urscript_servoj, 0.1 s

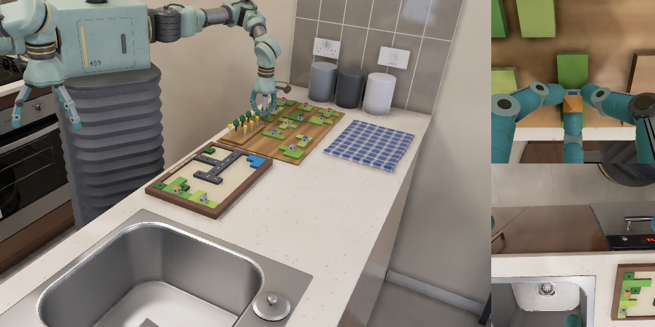R joints 101 47 -79 115 -123 131 113, 424 -222 234, 0 0 -100, 0 100 0, 142, tips 0 -82 147, 71 41 147, -71 41 147. L joints 85 109 -102 125 -125 90 -38, 214 521 30, 0 0 -100, 88 -48 0, 16, tips 0 16 146, 14 -9 146, -13 -7 145. Torso joints 417. Base. Camera 1512 -333 694, -74 45 -49, 50 87 5
servoj([1.7546, 0.8272, -1.3717, 2.0097, -2.1423, 2.2875, 1.9653]) # right
rq_move(0) # right
set_thumb([0.000, -0.082, 0.147]) # right
set_index([0.071, 0.041, 0.147]) # right
set_middle([-0.071, 0.041, 0.147]) # right
servoj([1.4758, 1.9045, -1.7779, 2.1875, -2.1789, 1.5634, -0.6581]) # left
rq_move(227) # left
set_thumb([0.000, 0.016, 0.146]) # left
set_index([0.014, -0.009, 0.146]) # left
set_middle([-0.013, -0.007, 0.145]) # left
set_torso([0.417])
set_base([0.000, 0.000, 0.0000])

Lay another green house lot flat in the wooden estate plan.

servoj([1.4718, 1.9143, -1.7379, 2.1989, -2.1731, 1.6013, -0.6757]) # left
rq_move(254) # left
set_thumb([0.000, 0.013, 0.145]) # left
set_index([0.011, -0.006, 0.145]) # left
set_middle([-0.011, -0.007, 0.144]) # left
set_base([0.000, 0.000, -0.0002])
